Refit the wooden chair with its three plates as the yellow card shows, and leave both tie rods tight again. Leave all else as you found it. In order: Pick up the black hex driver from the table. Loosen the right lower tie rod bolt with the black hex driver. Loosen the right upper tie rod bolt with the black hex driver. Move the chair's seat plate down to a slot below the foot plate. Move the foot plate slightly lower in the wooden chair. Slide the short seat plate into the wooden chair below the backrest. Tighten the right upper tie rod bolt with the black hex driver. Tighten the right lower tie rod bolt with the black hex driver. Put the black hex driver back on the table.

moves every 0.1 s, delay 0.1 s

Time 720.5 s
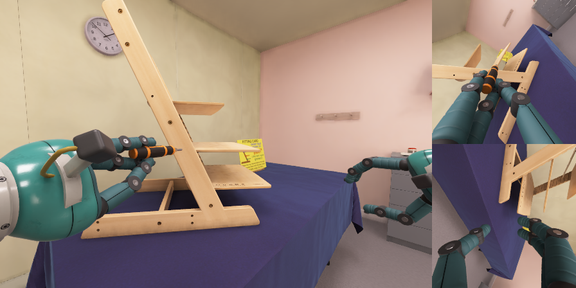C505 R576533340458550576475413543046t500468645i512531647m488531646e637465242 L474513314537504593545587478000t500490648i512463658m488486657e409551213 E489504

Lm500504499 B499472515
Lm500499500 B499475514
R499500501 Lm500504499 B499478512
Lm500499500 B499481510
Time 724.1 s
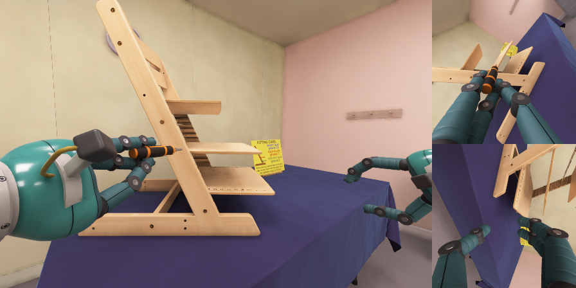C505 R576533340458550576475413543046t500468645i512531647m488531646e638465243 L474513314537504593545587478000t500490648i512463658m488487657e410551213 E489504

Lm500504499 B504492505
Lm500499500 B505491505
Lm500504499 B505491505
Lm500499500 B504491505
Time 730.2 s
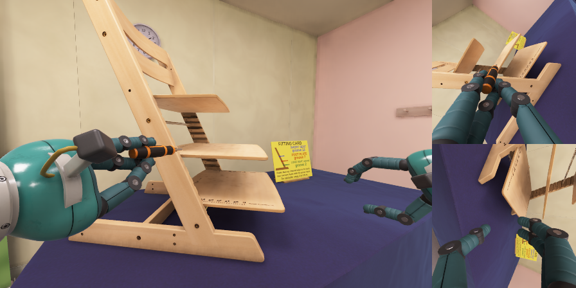C505 R576533340458550576475413543046t500468645i512531647m488531646e638465244 L474513314537504593545587478000t500490648i512463658m488487656e410551213 E489504

Lm500499500 B504492505
Lm500504499 B504492505
Lm500499500 B504491505
Lm500504499 B504491505
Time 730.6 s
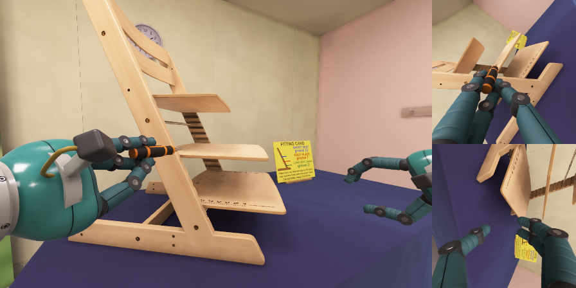C505 R576533340458550576475413543046t500468645i512531647m488531646e638465243 L474513314537504593545587478000t500490648i512463658m488487656e410551213 E489504

Lm500499500 B505491505
Lm500504499 B505491506
Lm500499500 B504491506
Lm500504499 B504492505
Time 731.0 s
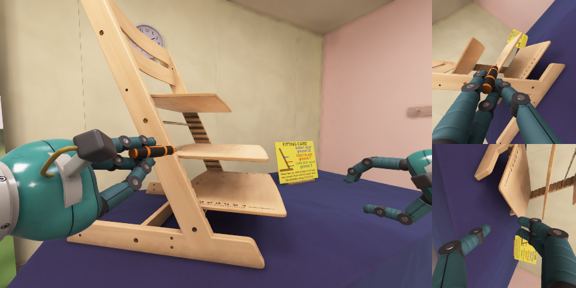C505 R576533340458550576475413543046t500468645i512531647m488531646e638465244 L474513314537504593545587478000t500490648i512463658m488487656e411551213 E489504

Lm500499500 B504493504
Lm500504499 B503494504
Lm500499500 B503495503
Lm500504499 B502496502
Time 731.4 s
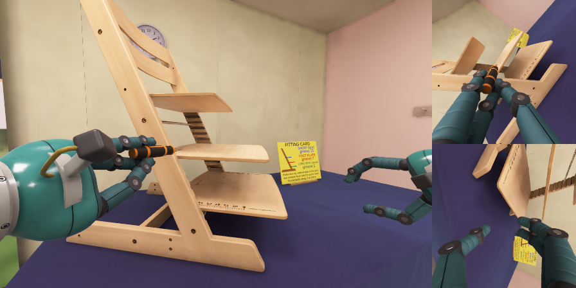C505 R576533340458550576475413543046t500468645i512531647m488531646e638465243 L474513314537504593545587478000t500490648i512463658m488487656e411551213 E489504

Lm500498500 B501497502
Lm500504499 B501498501
Lm500499500
Lm500504499 B501499501
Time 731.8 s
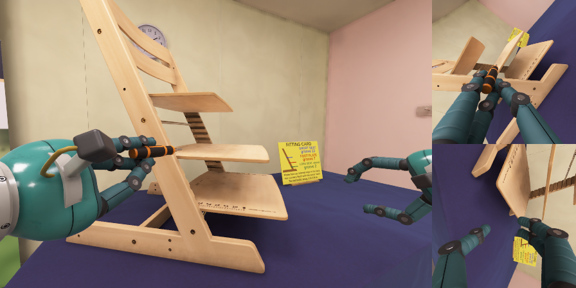C505 R576533340458550576475413543046t500468645i512531647m488531646e638465244 L474513314537504593545587478000t500490648i512463658m488487656e410551213 E489504

Lm500498500 B501498502
Lm500504499 B502496502
Lm500498500 B502495503
Lm500504499 B503494504
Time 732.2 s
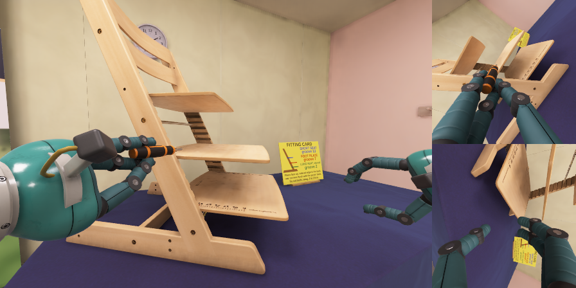C505 R576533340458550576475413543046t500468645i512531647m488531646e638465244 L474513314537504593545587478000t500490648i512463658m488487656e411551213 E489504

Lm500498500 B504493504
Lm500504499 B504492504
Lm500498500 B504491505
Lm500504499 B504491506
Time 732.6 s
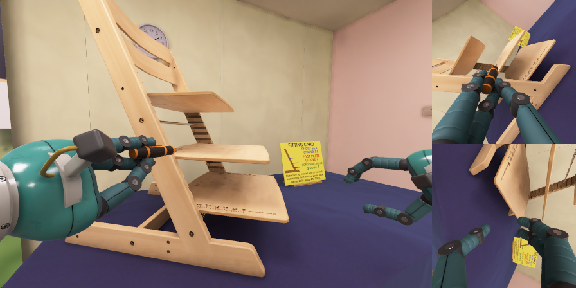C505 R576533340458550576475413543046t500468645i512531647m488531646e638465244 L474513314537504593545587478000t500490648i512463658m488487656e411551213 E489504

Lm500498500 B505491506
Lm500504499 B505491505
Lm500498500 B504491505
Lm500504499 B504492505
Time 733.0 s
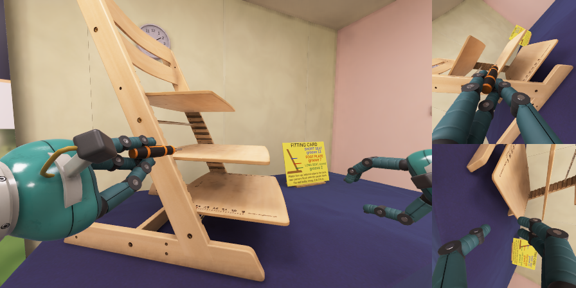C505 R576533340458550576475413543046t500468645i512531647m488531646e638465244 L474513314537504593545587478000t500490648i512463658m488488656e411551213 E489504

Lm500498500 B504492505
Lm500504499 B504493504
Lm500498500 B503494504
Lm500504499 B502495503
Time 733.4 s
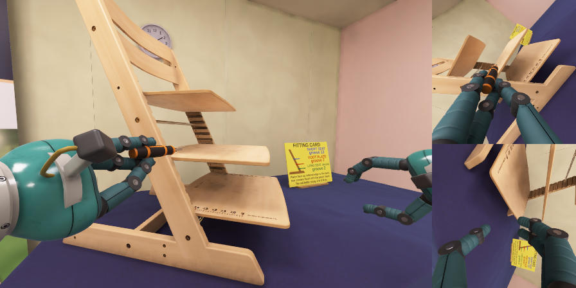C505 R576533340458550576475413543046t500468645i512531647m488531646e638465244 L474513314537504593545587478000t500490648i512463658m488488656e411551213 E489504

Lm500498500 B502496502
Lm500504499 B501498501
Lm500498500 B501499501
Lm500504499
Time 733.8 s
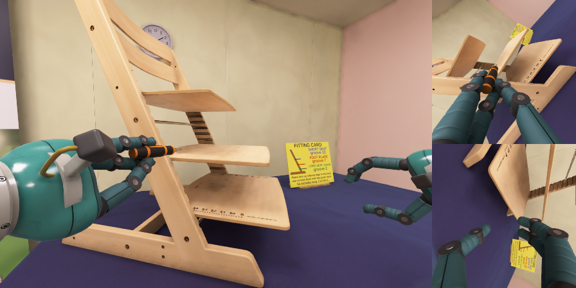C505 R576533340458550576475413543046t500468645i512531647m488531646e638465244 L474513314537504593545587478000t500490648i512463658m488488656e410551213 E489504

Lm500498500 B501498501
Lm500504499 B501497502
Lm500498500 B502496503
Lm500504499 B503495503
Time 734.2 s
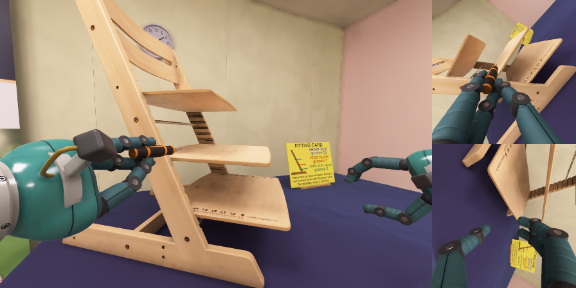C505 R576533340458550576475413543046t500468645i512531647m488531646e638465244 L474513314537504593545587478000t500490648i512463658m488488656e411551213 E489504

Lm500498500 B503493504
Lm500504499 B504492504
Lm500498500 B504492505
Lm500504499 B504492505
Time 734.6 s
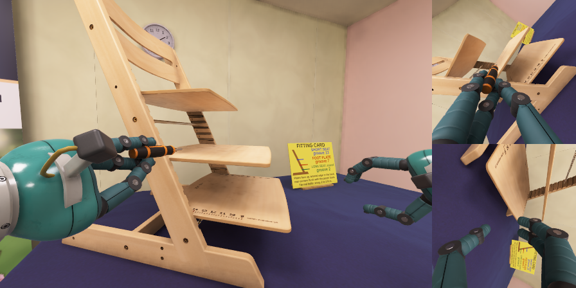C505 R576533340458550576475413543046t500468645i512531647m488531646e638465244 L474513314537504593545587478000t500490648i512463658m488488656e411551213 E489504

Lm500498500 B504491505
Lm500504499 B505491505
Lm500498500 B505491506
Lm500504499 B505491506
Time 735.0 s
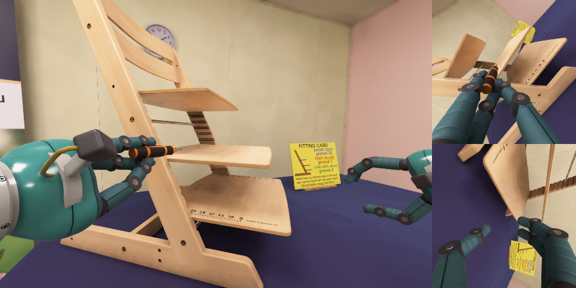C505 R576533340458550576475413543046t500468645i512531647m488531646e638465244 L474513314537504593545587478000t500490648i512463658m488488656e411551213 E489504

Lm500498500 B504491505
Lm500504499 B504492504
Lm500498500 B503494504
Lm500504499 B503495504
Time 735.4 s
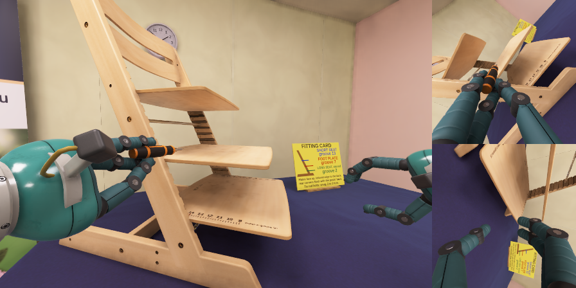C505 R576533340458550576475413543046t500468645i512531647m488531646e638465244 L474513314537504593545587478000t500490648i512463658m488488656e410551213 E489504

Lm500498500 B502495503
Lm500504499 B502496502
Lm500498500
Lm500504499
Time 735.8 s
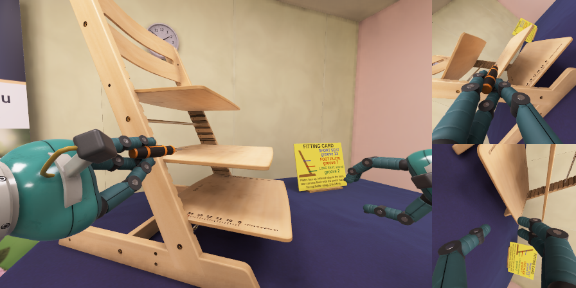C505 R576533340458550576475413543046t500468645i512531647m488531646e638465244 L474513314537504593545587478000t500490648i512463658m488488656e410551213 E489504

Lm500498500 B500499501
Lm500504499
Lm500498500
Lm500504499
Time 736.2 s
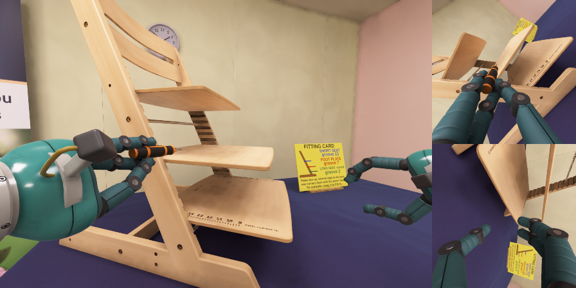C505 R576533340458550576475413543046t500468645i512531647m488531646e638465244 L474513314537504593545587478000t500490648i512463658m488488656e411551213 E489504

Lm500498500
Lm500504499
Lm500498500
Lm500504499
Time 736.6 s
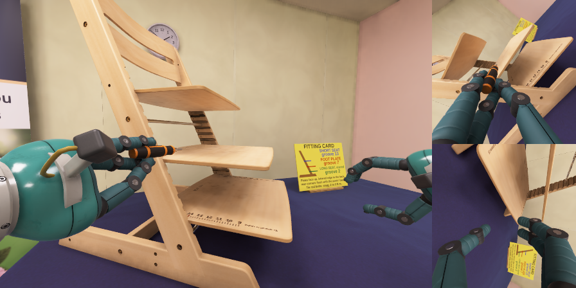C505 R576533340458550576475413543046t500468645i512531647m488531646e638465244 L474513314537504593545587478000t500490648i512463658m488488656e411551213 E489504

Lm500498500
Lm500504499
Lm500498500
Lm500504499
Lm500498500 E502501
Lm500504499 E515506
Lm500498500 E535513
Lm500504499 E547517
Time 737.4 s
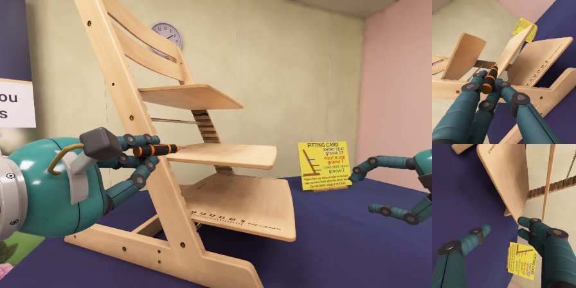C505 R579533337461550577477413544046t500468645i512531647m488531646e639465239 L477512315540504592544587477000t500490648i512463658m488488656e410551216 E491505

Lm500498500 E540515
Lm500504499
Lm500498500
Lm500504499
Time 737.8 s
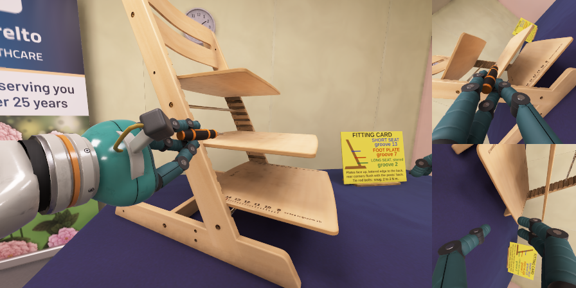C509 R596531324473550582484413547046t500468645i512531647m488531646e639464217 L491511317554504584540587470000t500490648i512463658m488488656e410550230 E500508

Lm500498500
Lm500504499
Lm500498500
Lm500504499
L497499502m500498500
L493497504m500504499
L486494508500499499500m500498500
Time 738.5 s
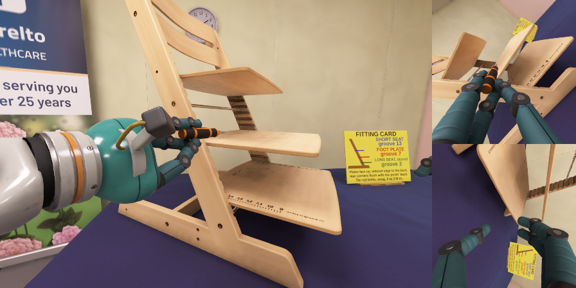C509 R596531323474550583484413547046t500468645i512531647m488531646e639464216 L491511318554504584540587470000t500490648i512463658m488488656e409549231 E500509

L479491512500498498500m500504499
L473489516500497497500m500498500
L469487518500497497500m500504499
L466485519499497498500m500498500
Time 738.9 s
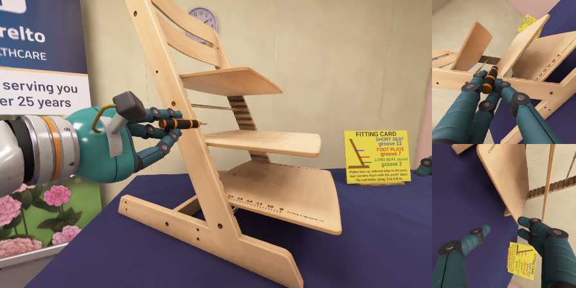C509 R596531323474550583484413547046t500468645i512531647m488531646e639464216 L481507324552503586544585471000t500490648i512463658m488488656e404546232 E500509

L465485520500497497500m500504499
L466486520500497497500m500498500
L468487519500497497500m500504499
L473487519500498498500m500498500
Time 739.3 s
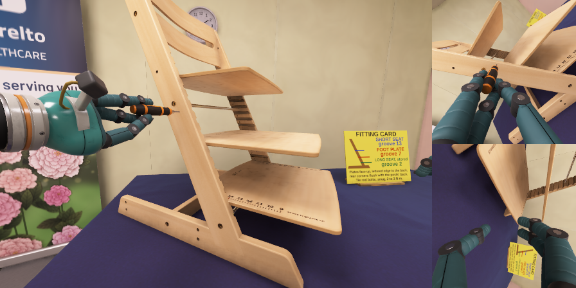C509 R596531323474550583484413547046t500468645i512531647m488531646e639464216 L466500332548501588548583472000t500490648i512463658m488488656e394539234 E500509

L481490519500498498500m500504499
L490493517m500498500
L498497515m500504499e500493511
L502499511m500498500e501495509
